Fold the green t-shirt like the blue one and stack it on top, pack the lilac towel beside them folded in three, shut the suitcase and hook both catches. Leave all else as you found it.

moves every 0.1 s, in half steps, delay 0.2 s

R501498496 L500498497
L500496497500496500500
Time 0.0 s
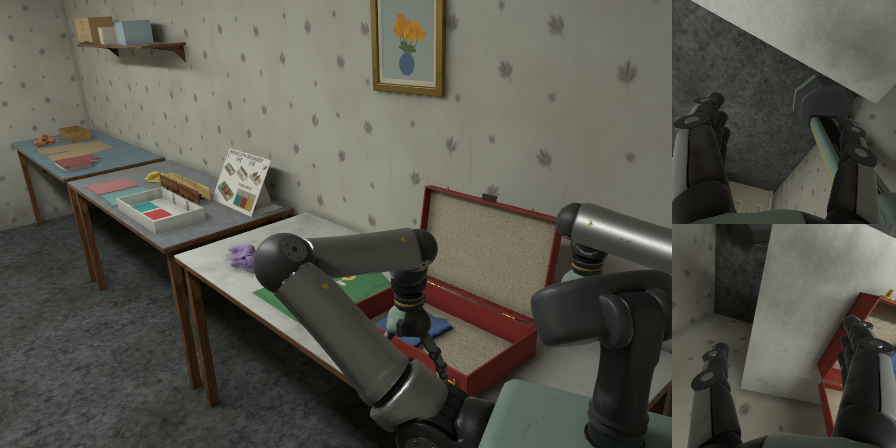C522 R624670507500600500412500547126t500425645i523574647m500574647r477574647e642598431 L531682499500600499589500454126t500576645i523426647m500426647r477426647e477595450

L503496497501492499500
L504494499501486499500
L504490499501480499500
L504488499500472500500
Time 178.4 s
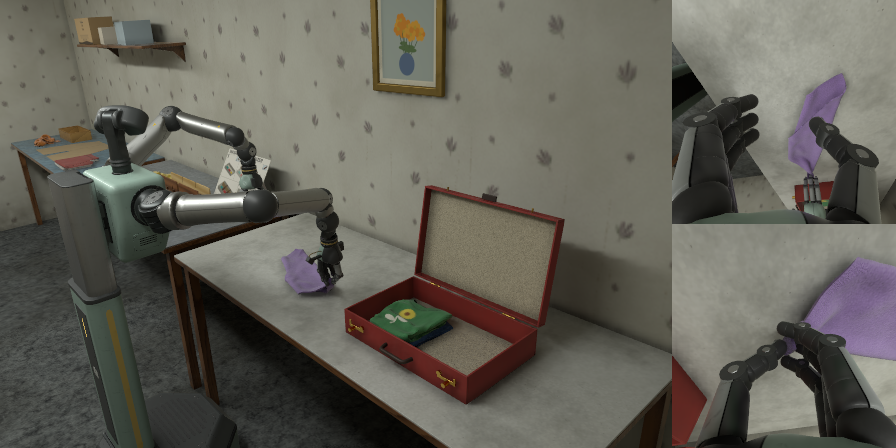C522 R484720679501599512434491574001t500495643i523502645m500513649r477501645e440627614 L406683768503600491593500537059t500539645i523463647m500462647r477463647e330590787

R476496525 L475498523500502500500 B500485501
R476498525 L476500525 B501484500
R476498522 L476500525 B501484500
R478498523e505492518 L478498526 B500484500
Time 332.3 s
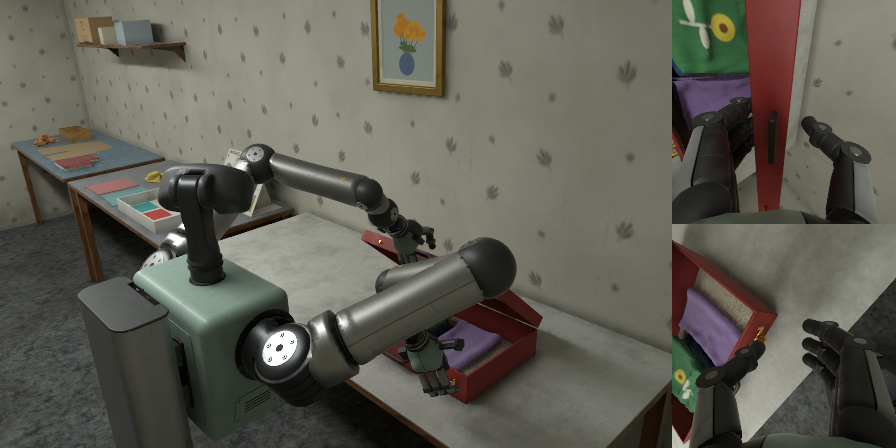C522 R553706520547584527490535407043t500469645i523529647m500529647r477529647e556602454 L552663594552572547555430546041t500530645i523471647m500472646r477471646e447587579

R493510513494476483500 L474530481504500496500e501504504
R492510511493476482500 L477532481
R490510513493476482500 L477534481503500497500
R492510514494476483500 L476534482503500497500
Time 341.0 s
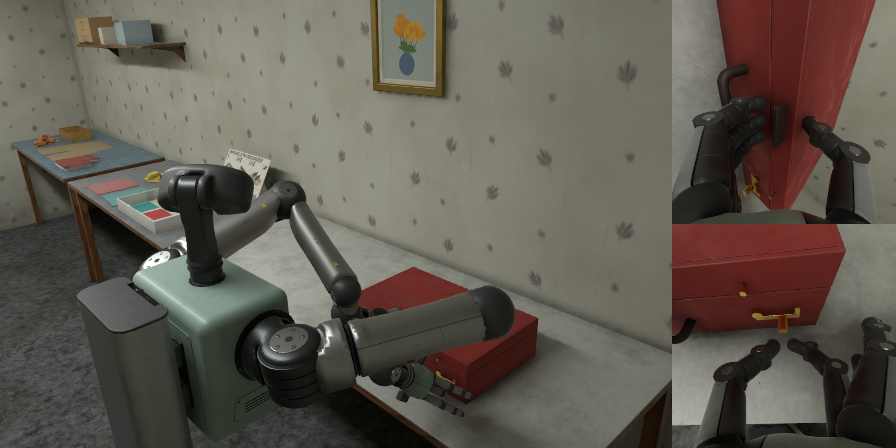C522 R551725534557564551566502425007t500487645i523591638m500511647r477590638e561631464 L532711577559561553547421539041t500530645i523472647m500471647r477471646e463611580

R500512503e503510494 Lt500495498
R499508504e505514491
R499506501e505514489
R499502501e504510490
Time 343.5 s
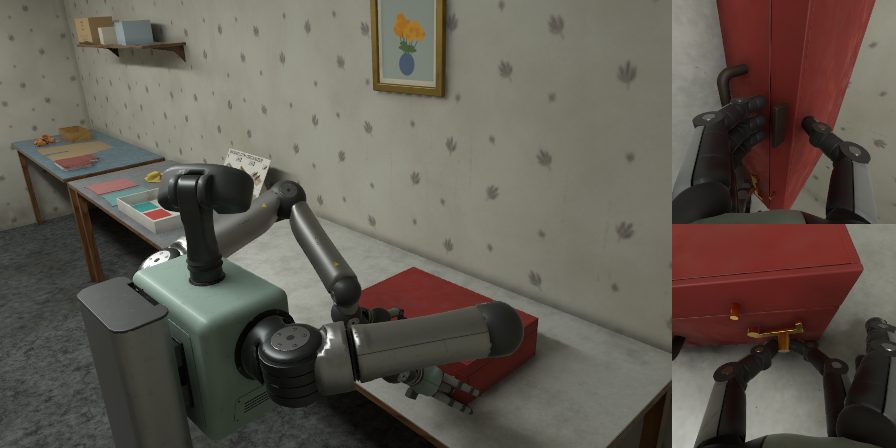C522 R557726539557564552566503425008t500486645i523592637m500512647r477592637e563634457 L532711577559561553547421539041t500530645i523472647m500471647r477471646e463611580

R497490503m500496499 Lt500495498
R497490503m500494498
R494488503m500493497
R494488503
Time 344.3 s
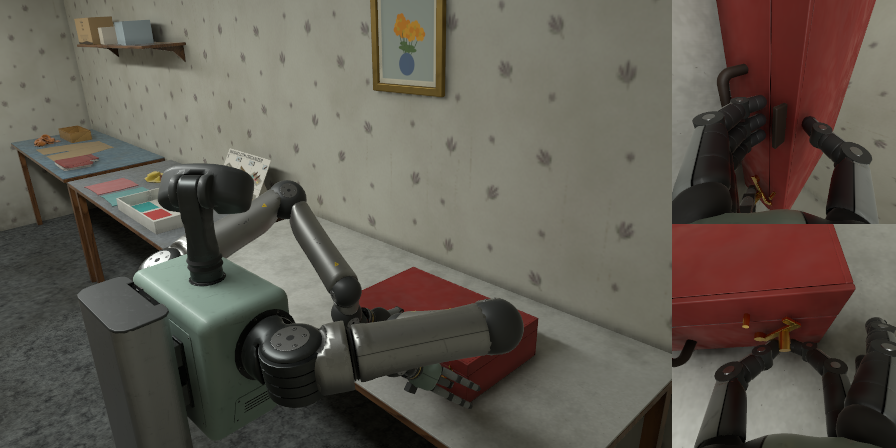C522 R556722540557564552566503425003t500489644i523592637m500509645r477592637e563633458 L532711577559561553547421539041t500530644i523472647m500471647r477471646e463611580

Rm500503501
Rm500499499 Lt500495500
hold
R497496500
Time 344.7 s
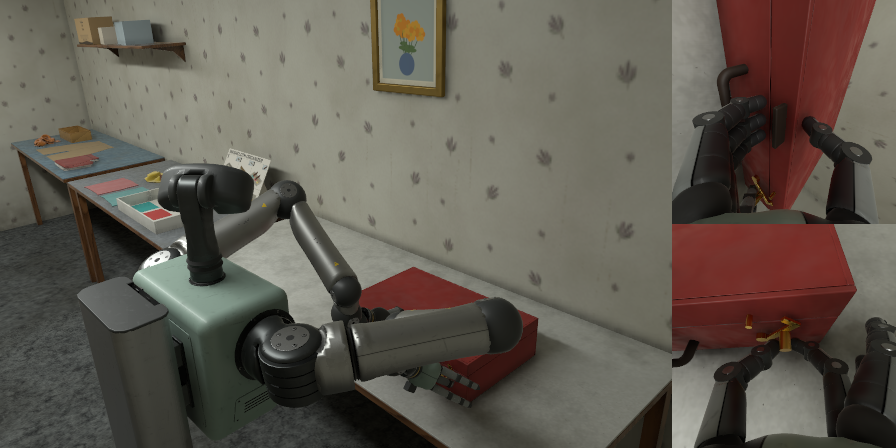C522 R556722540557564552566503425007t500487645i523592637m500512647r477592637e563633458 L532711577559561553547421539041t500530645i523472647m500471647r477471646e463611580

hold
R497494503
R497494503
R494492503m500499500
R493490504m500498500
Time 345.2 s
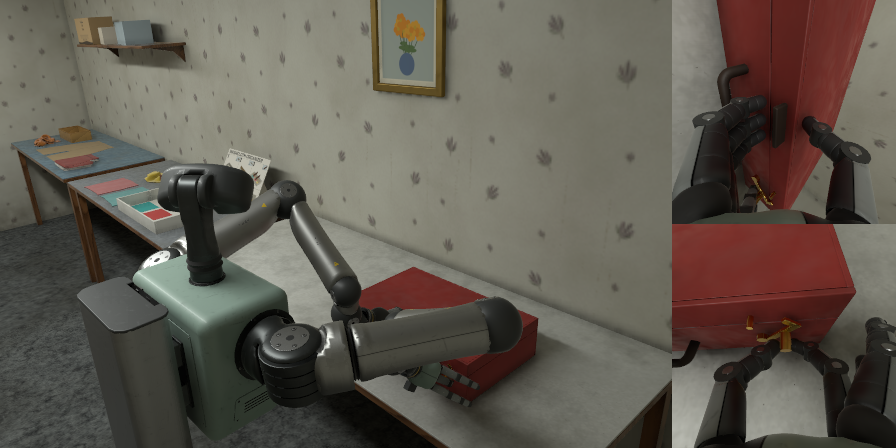C522 R556721540557564552566503425007t500487645i523592637m500512647r477592637e563633458 L532711577559561553547421539041t500530645i523472647m500471647r477471646e463611580

R493492504m500497500
R493492504m500496499
R493492504m500495498
R493492504m500495497
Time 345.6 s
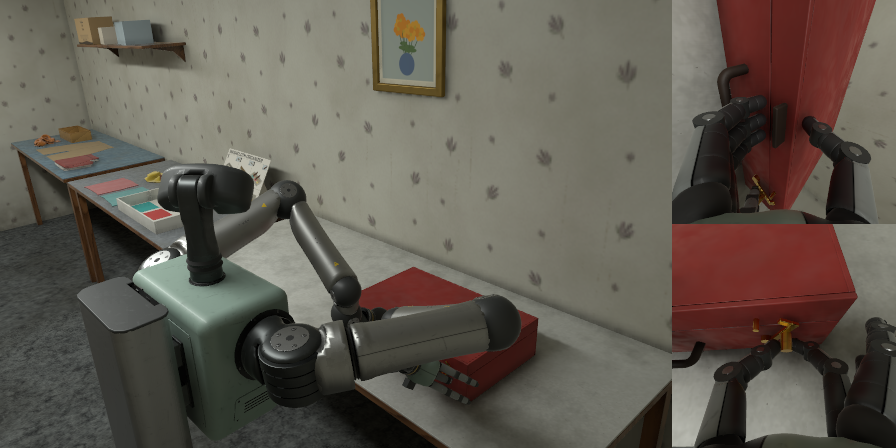C522 R555720541557564552566503425007t500487645i523592637m500512647r477592637e563632460 L532711577559561553547421539041t500530645i523472647m500471647r477471646e463611580

R493492504
R492492506
R492494506m500500499 Lt500495499
R493494507m500502501
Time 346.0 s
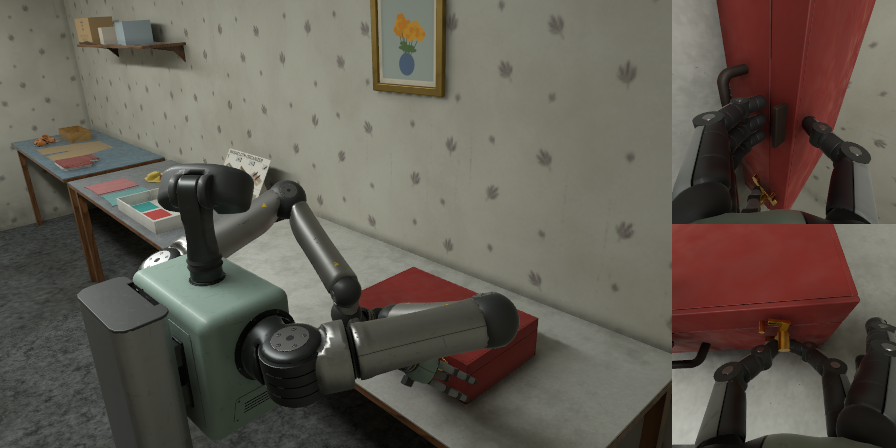C522 R554719542557564552566503425004t500487645i523592637m500509645r477592637e562632461 L532711577559561553547421539041t500530645i523472647m500471647r477471646e463611580

R493494507m500505502
R492494506m500505503
R492496506m500504503
R492496506m500501502
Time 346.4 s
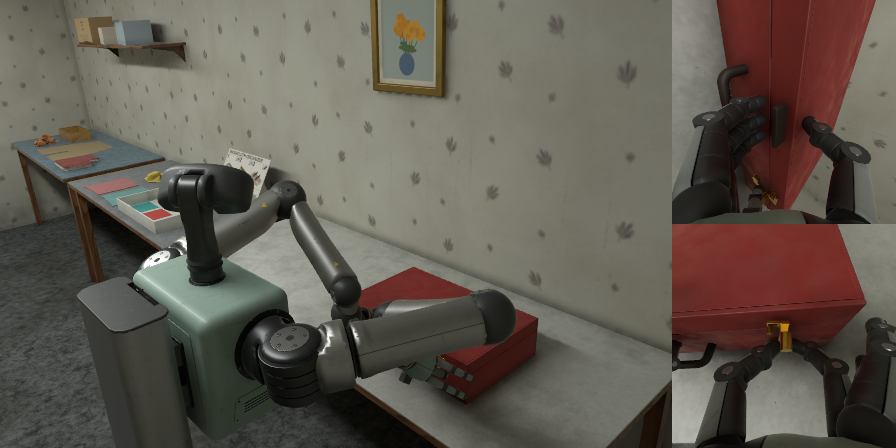C522 R553718543557564552566503425009t500487645i523592637m500514647r477592637e562632464 L532711577559561553547421539041t500530645i523472647m500471647r477471646e463611580

R494496506m500496500
R494496506m500491496
Rm500490496
R494498503
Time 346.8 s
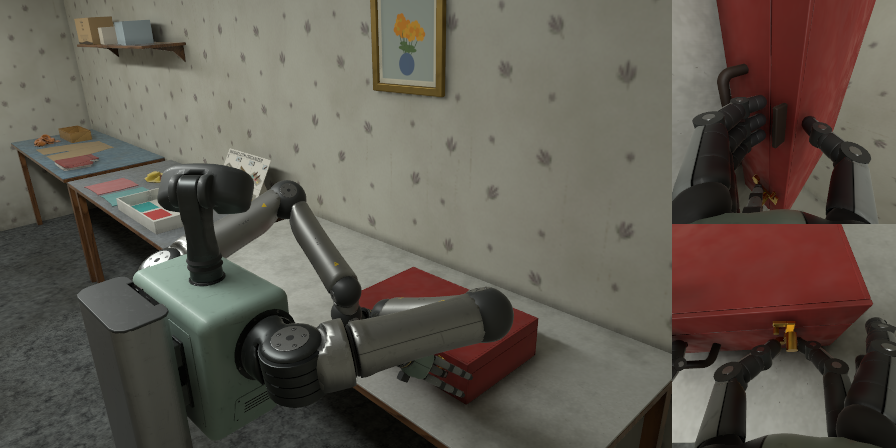C522 R552717544557564552566503425010t500487645i523592637m500515649r477592637e561632465 L532711577559561553547421539041t500530645i523472647m500471647r477471646e463611580

hold
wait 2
R493494502
hold
R493492504
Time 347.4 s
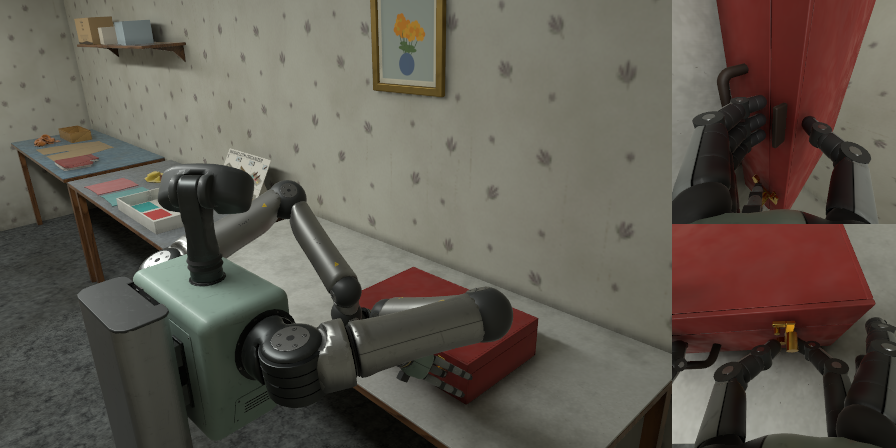C522 R552718544557564551566503424009t500487645i523592637m500514648r477592637e561632466 L532711577559561553547421539041t500530645i523472647m500471647r477471646e463611580

R492490506
hold
R493490504
hold
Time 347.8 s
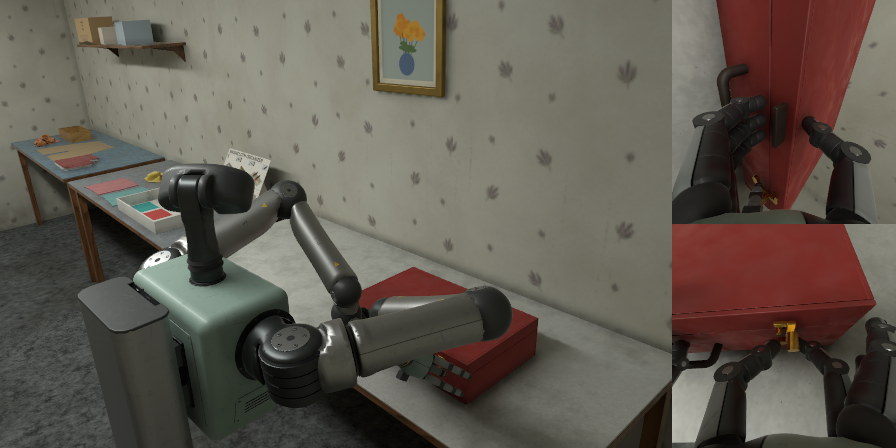C522 R552717545557565551566502425011t500487645i523592637m500516649r477592637e561632467 L532711577559561553547421539041t500530645i523472647m500471647r477471646e463611580

hold
R493492504 L496504499
L496506499
R493492507
R492492509 L496506499t500495498
R490492507
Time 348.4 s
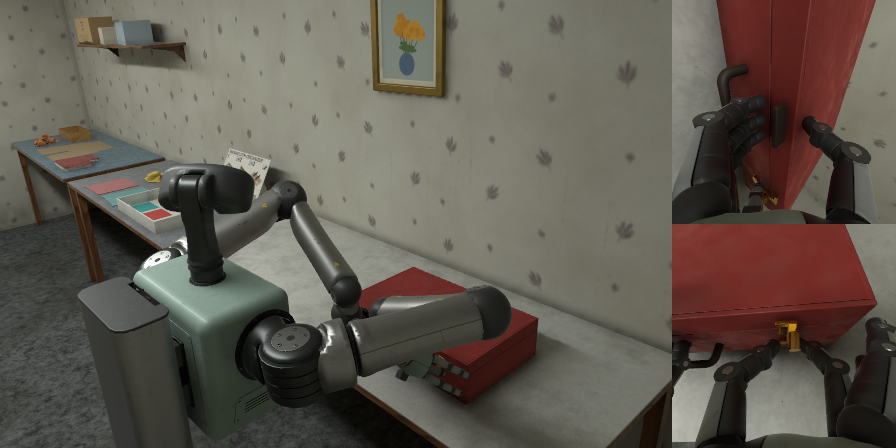C522 R552717545557565551566503424012t500487645i523592637m500517649r477592637e561632467 L532711577559561553547421539042t500531645i523472647m500471647r477471646e463612580

R490492507
Lt500494499
R492494509 Lt500493499
hold
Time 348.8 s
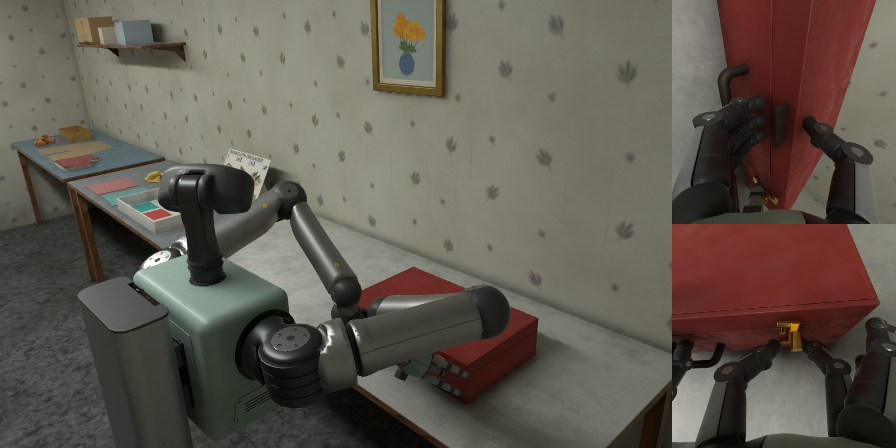C522 R551717545557565551565502424015t500487645i523592637m500520650r477592637e560632468 L532712577559561553547421539042t500531644i523472647m500471647r477471646e463612580

R492492506
Lt500493500
hold
Rm500490496 Lt500492500
Rm500482493
hold
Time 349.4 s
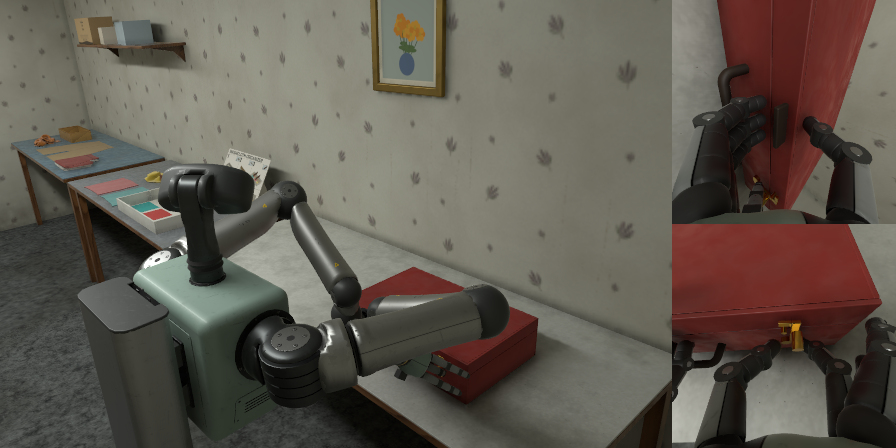C522 R551717546557565551565503424016t500487645i523592637m500521650r477592637e560632468 L532711577559561553547421538042t500531645i523472647m500471647r477471646e463612580

Rm500481494
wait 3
Lt500492498
hold
hold
Rt500480500m500513500
Rt500475502m500512500
Rt500475502m500511499
Rt500474499m500511498
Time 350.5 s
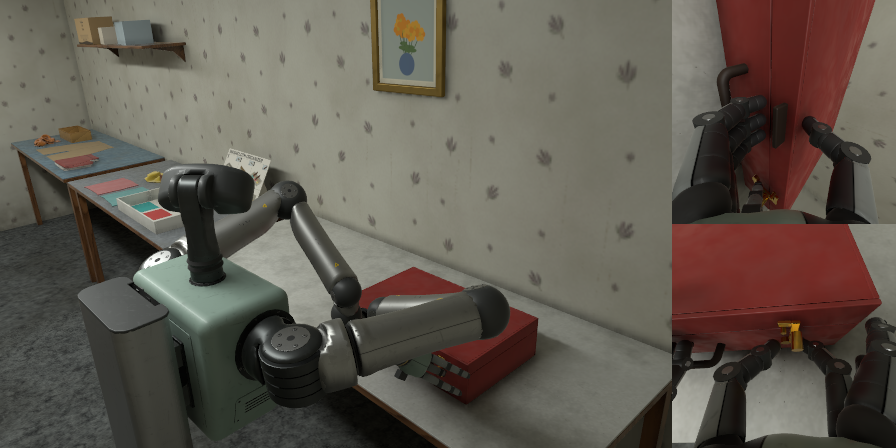C522 R551717546556565551566503425027t500480645i523592637m500525650r477592637e560632469 L532711577559561553547420538041t500530645i523472647m500471647r477471646e463612580

hold
Rm500502500
Rm500496500
Rt500497500m500494499
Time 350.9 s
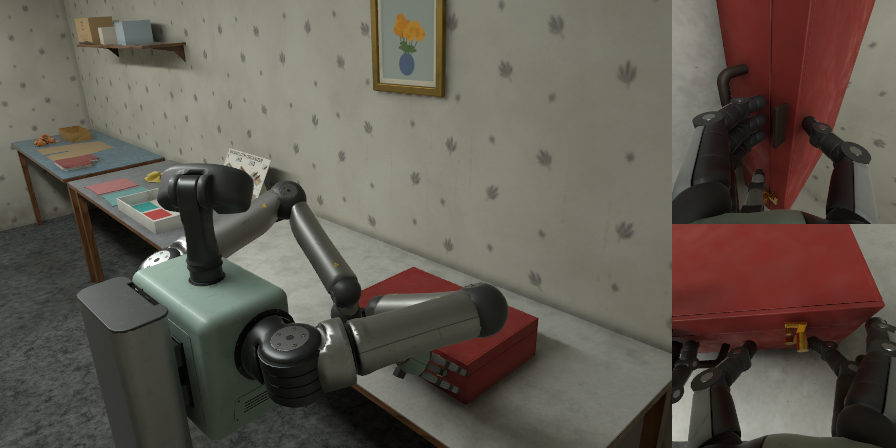C522 R550717546557564552566503425066t500453645i523592637m500537648r477592637e560632469 L532711577559561553547420538041t500530645i523472647m500471647r477471646e463612580

hold
hold
Rm500497498
Rm500496498
R496498496501504501500m500495498 Lt500493499
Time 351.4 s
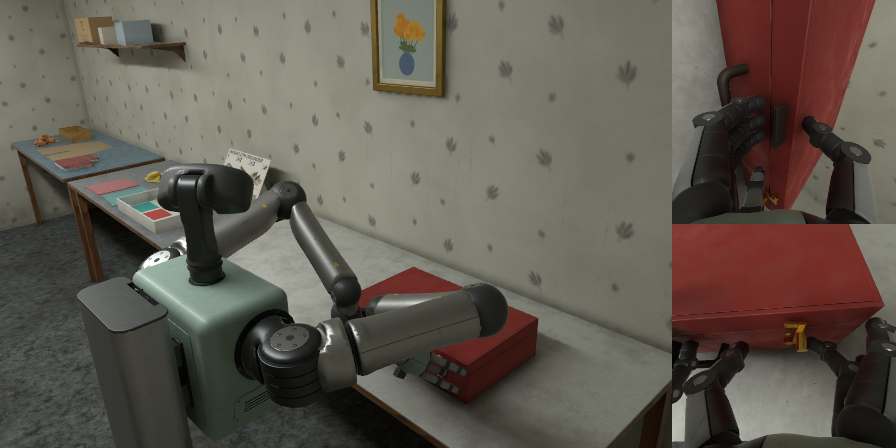C522 R550717546557564552566502425066t500449645i523592637m500532647r477592637e560632469 L532711577559561553547420538041t500530645i523472647m500471647r477471646e463612580

R493496493504506504500m500495498
R488494489509510508500
R488494486513512510500m500496500e500490506
R490494485514516511500m500498501e495480511
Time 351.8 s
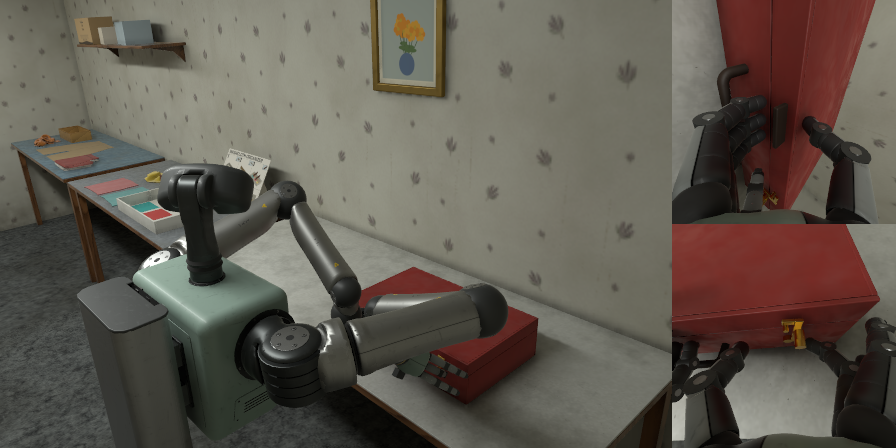C522 R550716545557565551562507422063t500449645i523592637m500530646r477592637e560632469 L532711577559561553547420538041t500530645i523472647m500471647r477471646e463612580

R493492487517520514500m500500503e496484507
R494492489519522515500m500502501e494482506
R494490492520522517500m500502500e494478506
R494490494520520517500m500502499e499488504
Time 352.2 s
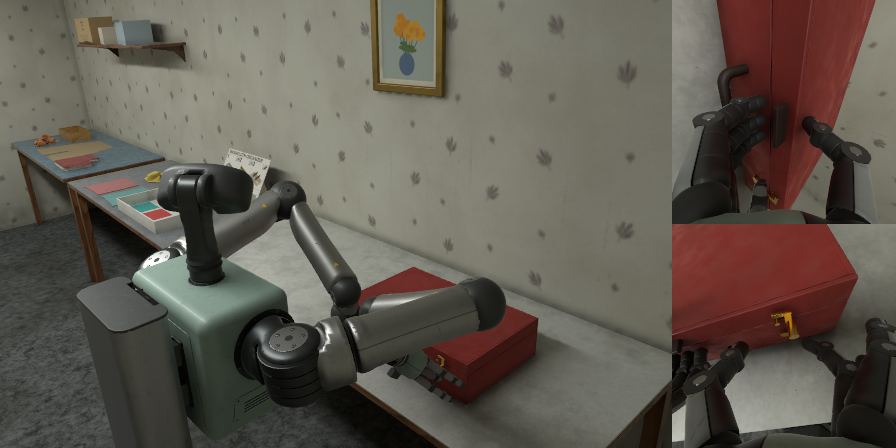C522 R548715542557564552549524416063t500449645i523592637m500529648r477592637e559628471 L532711577559561553547420538041t500531645i523472647m500471647r477471646e463612580

R496492496520522517500e496484504
R499492496519522515500e493480510
R499492496519520515500e497488503
R499492496519520515500
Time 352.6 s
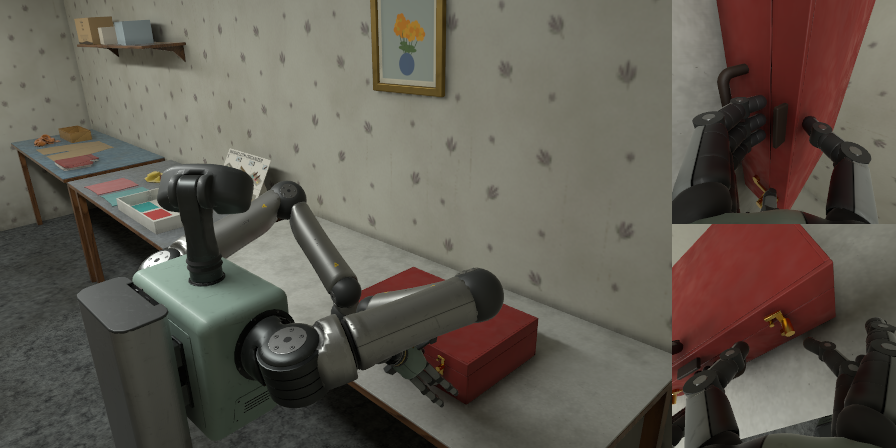C522 R548714541557564552534540415064t500449645i523592637m500531647r477592637e558625472 L532711577559561553547420538042t500531645i523472647m500471647r477471646e463612580

R501492496520520517500e500492497
R503492497520522517500e497484500
R504492499519522515500e499490499
R506494500520520517500e505500486
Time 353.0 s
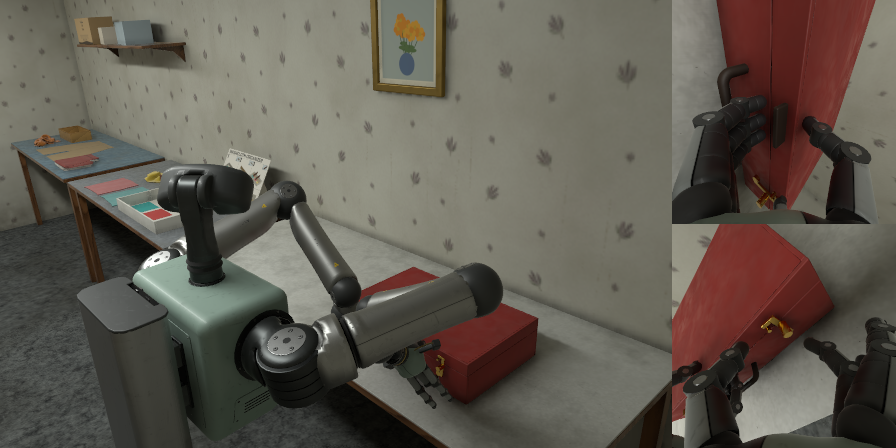C522 R549712540558563552512557419064t500449645i523592637m500531647r477592637e558622472 L532711577559561553547420538041t500531645i523472647m500471647r477471646e463612580

R507494501522520515500
R508494500522520515500
R508494500520520517500
R510494501520520517500
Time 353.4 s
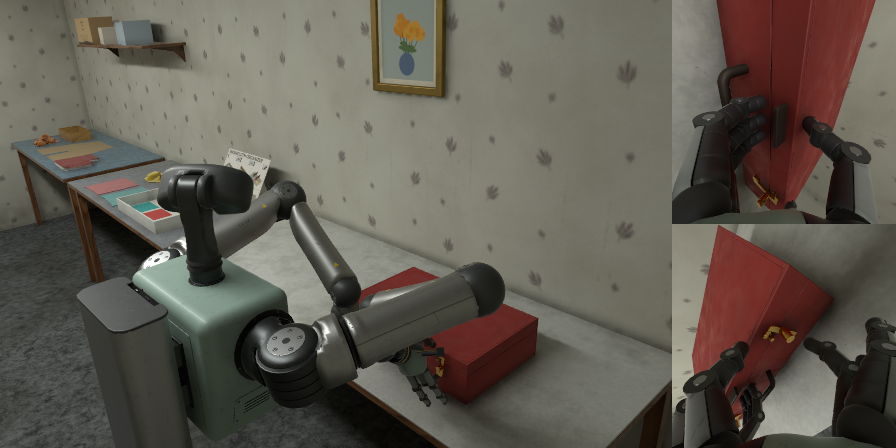C522 R551711540558562553492569428064t500449645i523592637m500531647r477592637e559622469 L532711577559561553547420538041t500531645i523472647m500471647r477471646e463612580

R510496501520522517500
R513498501519520515500 Lt500492498
R513498501519520515500e511526466
R514498503520520517500e512526464
